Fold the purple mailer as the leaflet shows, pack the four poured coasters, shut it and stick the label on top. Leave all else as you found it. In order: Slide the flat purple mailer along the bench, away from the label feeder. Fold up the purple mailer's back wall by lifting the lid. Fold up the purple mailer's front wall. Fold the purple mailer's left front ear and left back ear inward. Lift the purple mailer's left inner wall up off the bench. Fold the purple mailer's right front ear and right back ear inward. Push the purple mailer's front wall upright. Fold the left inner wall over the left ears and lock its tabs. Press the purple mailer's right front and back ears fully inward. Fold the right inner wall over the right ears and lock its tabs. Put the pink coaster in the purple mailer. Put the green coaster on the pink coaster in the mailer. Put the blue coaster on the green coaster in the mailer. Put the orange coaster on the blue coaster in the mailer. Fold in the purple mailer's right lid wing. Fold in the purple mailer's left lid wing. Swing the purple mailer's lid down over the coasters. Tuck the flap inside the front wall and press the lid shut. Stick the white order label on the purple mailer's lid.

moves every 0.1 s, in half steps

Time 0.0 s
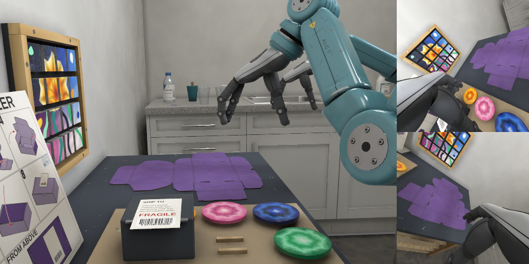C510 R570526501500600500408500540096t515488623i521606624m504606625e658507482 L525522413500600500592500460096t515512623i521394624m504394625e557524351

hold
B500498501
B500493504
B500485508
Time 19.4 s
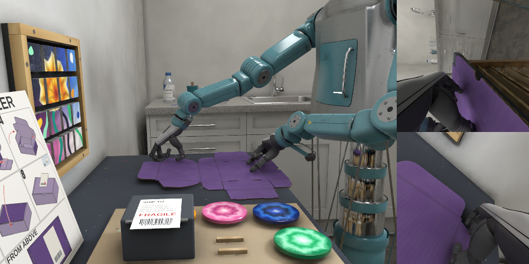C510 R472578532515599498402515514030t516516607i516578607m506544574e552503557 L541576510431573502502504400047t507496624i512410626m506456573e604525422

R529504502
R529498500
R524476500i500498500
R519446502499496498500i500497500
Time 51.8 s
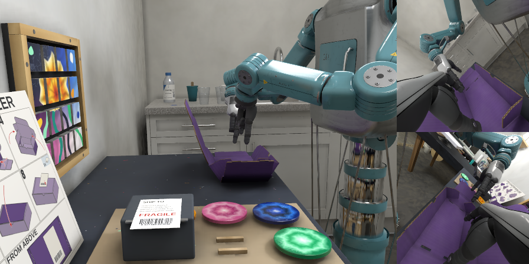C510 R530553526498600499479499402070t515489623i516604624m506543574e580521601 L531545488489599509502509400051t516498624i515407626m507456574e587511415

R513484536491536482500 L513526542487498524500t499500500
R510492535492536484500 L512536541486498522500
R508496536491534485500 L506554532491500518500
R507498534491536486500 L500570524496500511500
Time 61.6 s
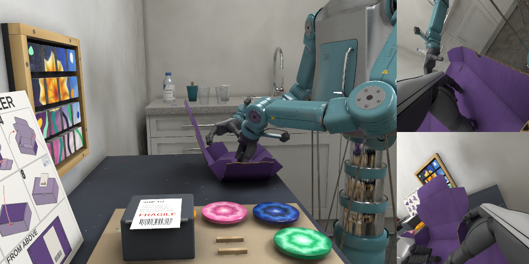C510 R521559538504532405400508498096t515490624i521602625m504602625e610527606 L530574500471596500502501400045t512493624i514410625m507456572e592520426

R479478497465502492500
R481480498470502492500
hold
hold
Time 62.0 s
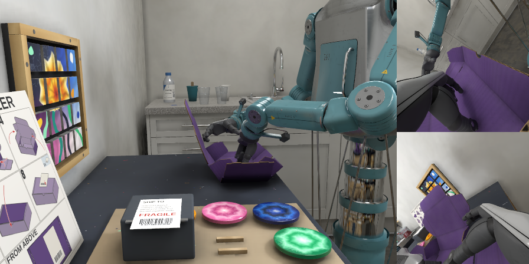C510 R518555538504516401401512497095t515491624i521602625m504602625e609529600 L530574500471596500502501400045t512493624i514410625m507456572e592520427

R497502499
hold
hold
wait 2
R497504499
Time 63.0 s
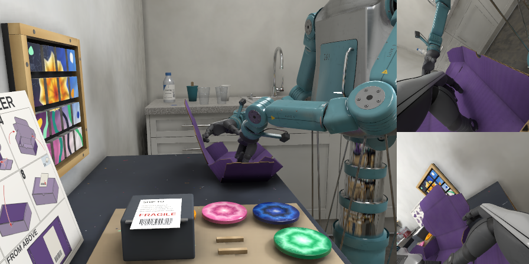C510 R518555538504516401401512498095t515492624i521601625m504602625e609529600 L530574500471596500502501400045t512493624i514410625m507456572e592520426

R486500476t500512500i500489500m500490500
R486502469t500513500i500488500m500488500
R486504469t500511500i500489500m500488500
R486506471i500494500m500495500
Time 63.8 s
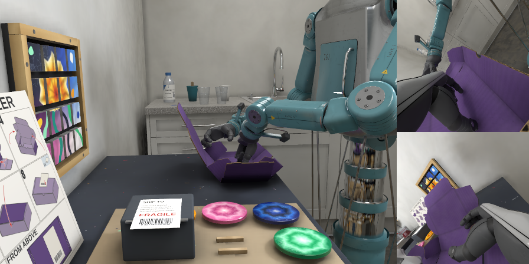C510 R516558528504516401401512498050t516517624i521580625m504584625e605531594 L530574500471596500502501400045t512493624i514410625m507456572e592520426

R523508498i500503500
R528504498
R530506499
R530510497
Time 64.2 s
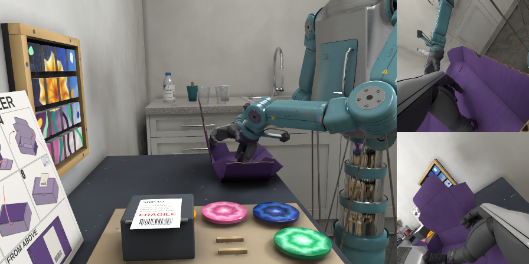C510 R522558528504516401401511498061t515509624i521584625m506586625e610532594 L530574500471596500502501400045t512493624i514410625m507456572e592520427

R530512497
R528516498
R525518497
R514516498m497499500
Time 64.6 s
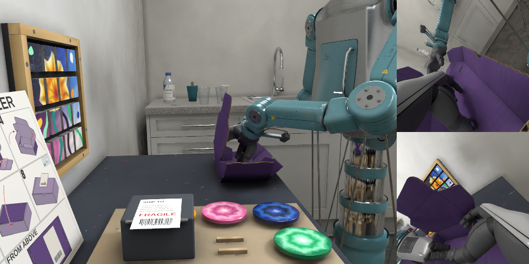C510 R527559528504516401400510498060t515509624i521584625m507584625e615532594 L530574500471596500502501400045t512493624i514410625m507456572e592520427

hold
Rm495500500
R500512500
L503522492496500497500
R501516497 L509502496488496499500
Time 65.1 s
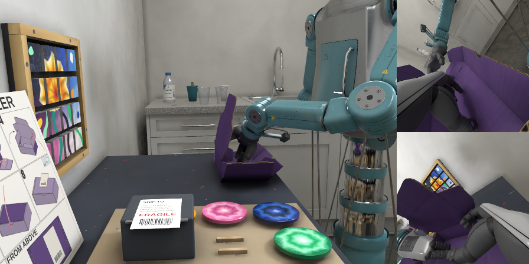C510 R527559528504516401400509498060t515509624i521584625m506584625e616532594 L530574500471596500502500400045t512493624i514410625m507456572e592521427

R501516497499498494500m495501500 L516476501478492499500
R501516497 L522446509470490503500t502503500i502500500m499500502
Rm494502500 L522426514468488506500
Rm494503500 L532424516468488506500t500502500i500499500
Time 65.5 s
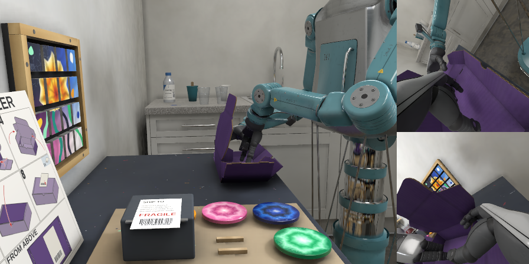C510 R527559527504516401400509498060t515509624i521584625m506583625e616532594 L534565500469593480509482402050t515498625i515409625m506456574e589520429

Rm493503500 L543432517471488505500
L567458519481492502500
Rm493503500 L587484521491496500500
Rm492503500 L595500519
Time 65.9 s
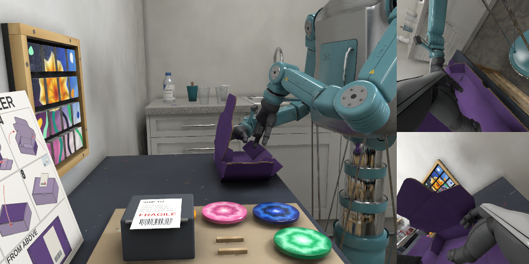C510 R527559527504516401400508498060t515509624i521584625m506583625e616532594 L548555504468588465515468406051t515499625i515408625m506456574e589521433

L591506519
Rm492504500 L570528513
L545548507
L519554502
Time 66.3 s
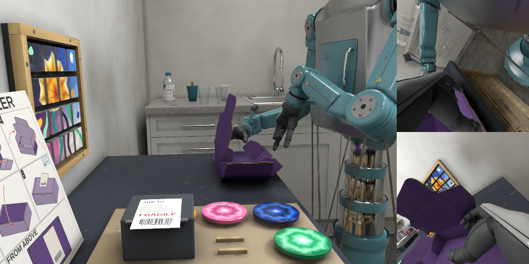C510 R527559527504516401400508498060t515509624i521584625m504584625e616532594 L563560506469588465515468406051t515499625i515408625m506456574e597526434

Rm492504500 L498546501
L480526500
L466506498
L460494499
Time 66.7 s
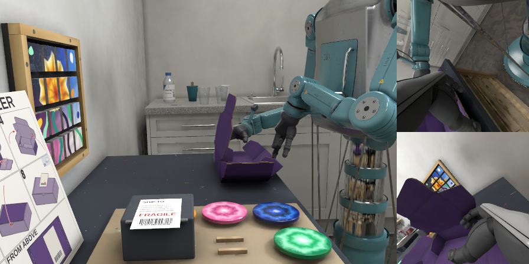C510 R527559527504516401400508498060t515509624i521584625m504584625e616532594 L561566506469588465515468406051t515499625i515408625m506456574e597526434

L460490499
L462488498
L462486498
R503526501499498498500 L464486499
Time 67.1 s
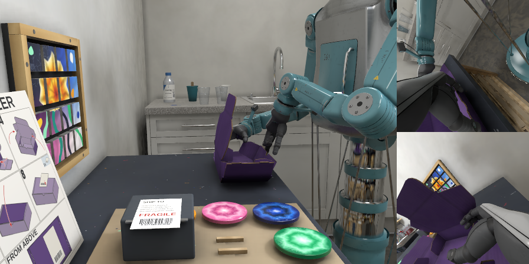C510 R527559527504516401400508498061t515509624i521584625m504584625e616532594 L553563506469588465515468406051t515499625i516408625m506456574e593524434

R504530500500498504500 L466488498
R506532499500500509500 L478492499i499500500
R508534498500500509500
R505534497500498509500 Li498500500
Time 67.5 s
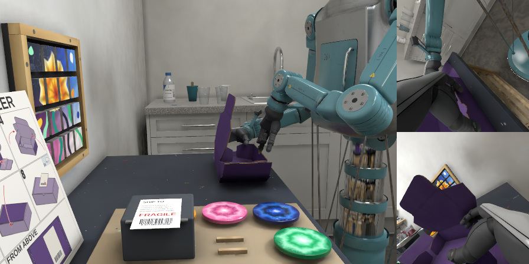C510 R528560527501516401400495498062t515509624i521584625m504587625e617533588 L549561506469588465515468406051t515499625i516409626m506456574e590522435

R505534497499498507500 L498498501
L512488501
Rm493499500 L522472501i498499499e496496495
R504526500500500491500t495499500m493498500 L511444499499500503500i499499500
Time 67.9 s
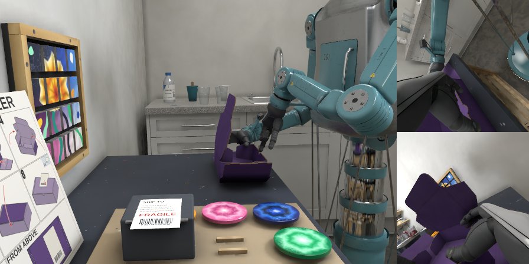C510 R528561527501516401401487497061t519510624i521584625m504588625e617534585 L552558506469588465515468406051t515499625i514408625m506456574e590522435

Rt494499500 L484420499500500504500i500499500
Rt493498500m493497500 L448422498502502508500i501500500
L420438495502502514500
Rt492498499m493496500 L404450494501502517500
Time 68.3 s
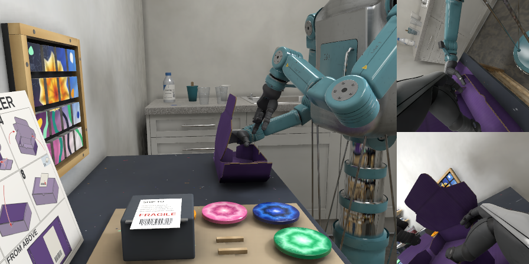C510 R529561527501516401401487497061t519509625i521584625m504587626e617534585 L543543506462586466516470406051t515499625i515408625m506456574e582517435

Rt491499499 L404454494501500517500
Rm494496500 L410464496502500508500
Rt491498499m494496499 L416472495502500499500
Rt491498499m494496499 L421480497502502490500
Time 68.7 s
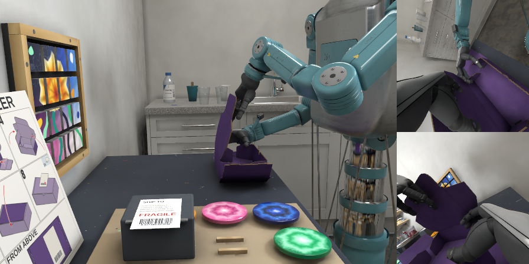C510 R528561527501516401401487497061t517509625i521584625m504586626e617534585 L524534505457584467518472406051t515499625i515408625m506456574e575509437

Rt490498499m494496499 L428486496501500484500
R504528500m494496500 L430492497502500481500m501500500
L433498498500500482500
Rt490499499 L437508498500500482500
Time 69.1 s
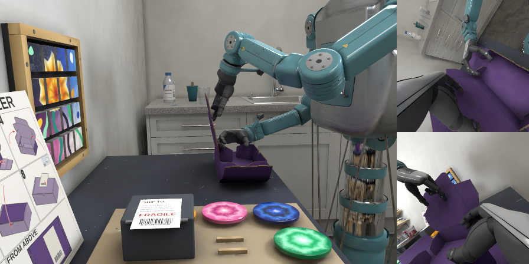C510 R528561527501516401401488497061t517509624i521584625m504585625e617534585 L510532504468589468513471405051t515499625i516408625m506456574e567501443

L442514499500500482500
Rt490499499 L444518498501500484500e475458536
L448518498499498485500e474452534
Rt490499499m495493500 L466512498500498491500e483468521
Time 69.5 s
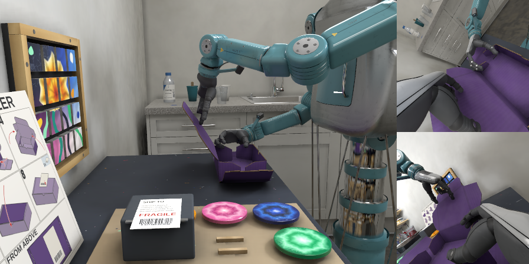C510 R528561527500516401401487497062t516509624i521584625m504588625e617534585 L500535504480593468509470405051t515499625i516408625m507456574e562492451

L488504499
Rm495491500 L524498500500500509500i498500500
Rm495491499 L557494500498500519500
Rm495492499 L583490498499500525500
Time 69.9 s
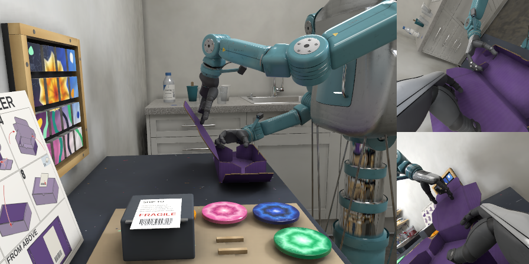C510 R528561527501516401401488497061t515509624i521584625m504585625e617534585 L504534504475591468511470405051t515499625i514408625m507456574e563496446

L596488492501498526500
L582498464508500512500
L560510430514502493500i501500500e554540417
L540518406519504480500e558530415
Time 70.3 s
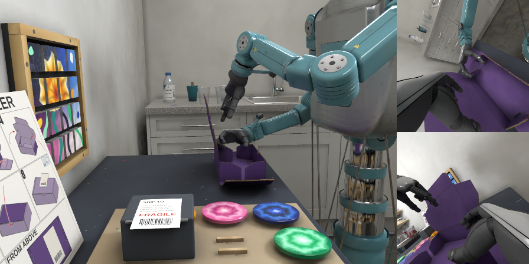C510 R528561527501516401401488497060t515509625i521584625m504584625e617534585 L520533497466590473513476404051t515499625i514408625m507456574e573505430

L529522398521504475500
L524522396522504472500
Rt491498498m495495500 L523524399522504472500
L523524399521504475500
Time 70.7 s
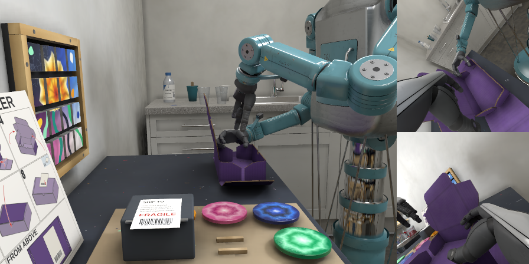C510 R528561527501516401401488497059t515510624i521584625m504584625e617534585 L527538476483598490507490401051t515499625i515408625m507456574e585508413

L520524398521504475500
Rt491497499m495496500 L515526396521504479500
L509530396521504484500
Rt492496499 L502534397522502490500
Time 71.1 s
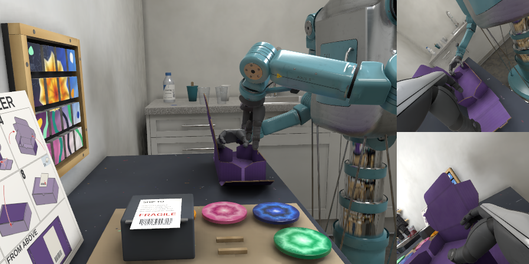C510 R528561527501516401401488497059t514510624i521584625m504584625e617534585 L532543455498600506503506400051t515499625i515408625m507456574e595506403

L495536401521500497500
L492532413518500500500
Rm495496500 L493526433513500500500
L495514461506500499500
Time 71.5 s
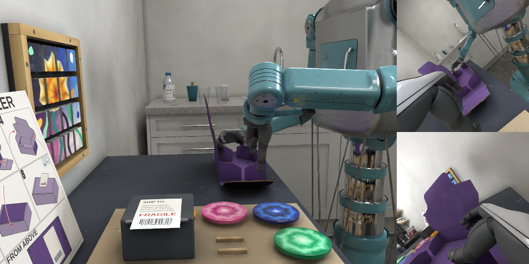C510 R528561527501516401401488497060t515510624i521584625m504584625e617534585 L531550437499598520503520402051t515499625i515408625m507456574e598506400

L496506486502500499500
Rm495496499
Rt492496499
Rt493496500m495497500
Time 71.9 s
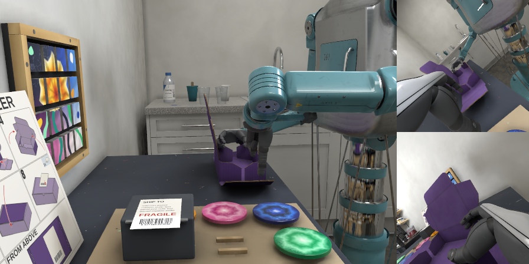C510 R528561527501516401401488497060t514509624i521584625m504584625e617534585 L531550435499598521504521402051t515499625i515408625m507456574e598505400

hold
Rt493496500 L497506508t500497499i500506494
L495516518502502499500t500493493i500511485
Rt496498499i500499500m497497499 L493526532t501489486i501512483
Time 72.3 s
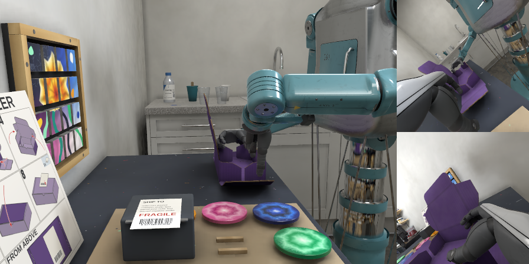C510 R528561527501516401401488497062t515508625i521584625m504585626e617534585 L530552438499598521503521402040t515493621i515419615m507456574e597506401

Rt500506499i500495500m499497499 L492534544503502501500t501489484i500503493
Rt500515498i500490499m500494499 L493538545503500501500t500496491i501502496
Rt499520497i500488499m499493499 L493542541504500500500t499500498i500500499
Rt497510499i500495500m497494500 L494542534504502500500t500496501i501505498m500500499
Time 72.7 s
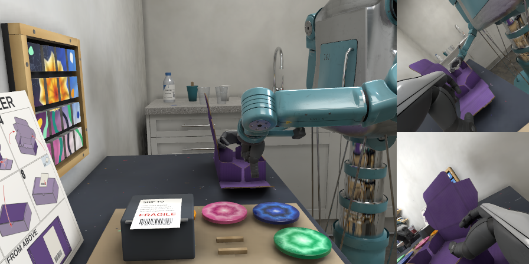C510 R528562527501516401401488497040t520524623i521574625m508584624e617534585 L529560447499597524502524403032t515486610i516422609m507456574e596510406

Rt496500500i500502500m496497500 L495542522504502500500t500498498i500500499m499500500
Rt496492501i500506500 L497538512t500496499i500504499m500500499
Rt495491501i500506500m496499500 L497536508502500499500t501501497i500498499m500500501
Rt495491501i500505501 L498534505502498499500t500501498
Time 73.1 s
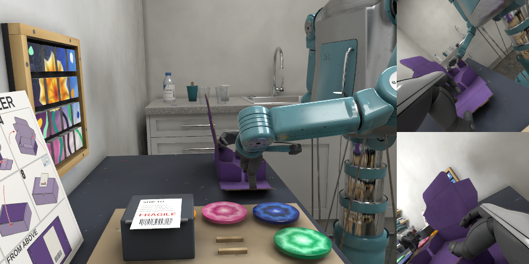C510 R528562527501516401401488497047t520520624i521579625m508584625e617534585 L529568450500597526501526403028t516483608i516424608m506456574e594513410

Rt495492501 L498532505503500501500i500498500
Rt495493500i500503500m496499500 L499522512500500500500
Rt495494500m496499501 L497508526494500501500
Rt495494500 L498488534487500500500
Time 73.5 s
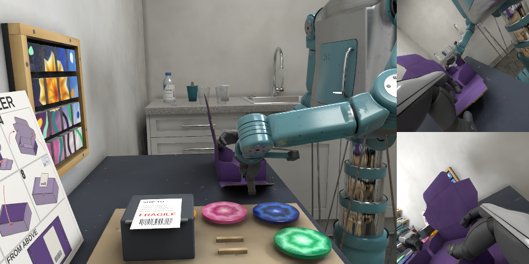C510 R528562527501516401401489497053t520516625i521582625m508585625e617534585 L529571454499597524502524403029t516484607i516422608m506456575e593514413

Ri500501500 L499468531482500500500
L498454528485500501500
Ri500501500m496498500 L496450529
L496450535497500499500
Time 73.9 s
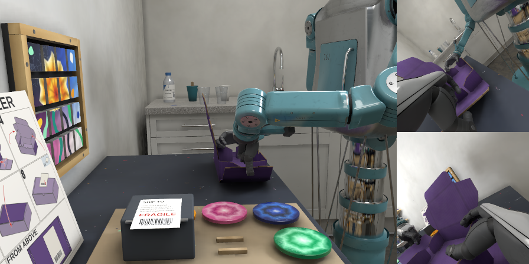C510 R528562527501516401401489497057t521513625i521583625m508587625e617534585 L529562459499599515502515401029t516484607i516422608m506456575e594513411

Rt494497499 L497450546
L499452558
L498458567
L497468574t501500500
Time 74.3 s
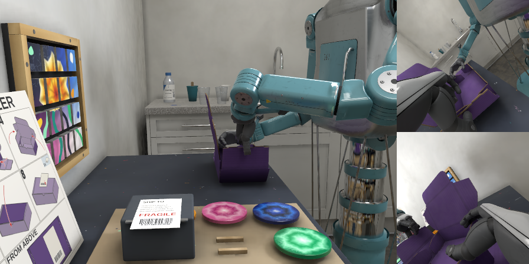C510 R528562527501516401401489497056t521513624i521583625m508586625e617534585 L529552472499599515502515401029t516484607i516422608m506456575e591513413

L496478577
L496488572
L498498565
L498494538
